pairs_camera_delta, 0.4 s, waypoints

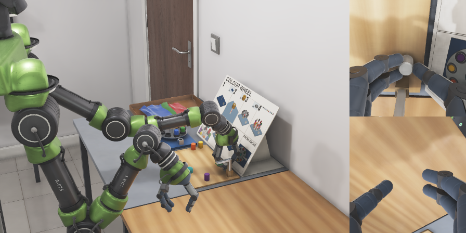R 13 267 1453, 10 89 43, -94 -5 33, 40, tips 0 -29 145, 12 27 146, -12 28 147. L 200 183 1892, 2 91 41, 95 -15 28, 11, tips 0 14 145, 12 -14 147, -12 -13 147. Base. Camera 972, -2 -92 -40

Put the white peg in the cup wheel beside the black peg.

R: position x=+0 y=+0 z=+0 grip=-1 thumb thumb_x=+0 thumb_y=+0 thumb_z=+0 index index_x=+0 index_y=-1 index_z=+0 middle middle_x=+0 middle_y=+0 middle_z=+0 | L: position x=+0 y=-5 z=-2 grip=-11 thumb thumb_x=+0 thumb_y=-5 thumb_z=-2 index index_x=+0 index_y=+5 index_z=-1 middle middle_x=+0 middle_y=+4 middle_z=-1 | base forward=+0 left=+0 turn_left=+0.0
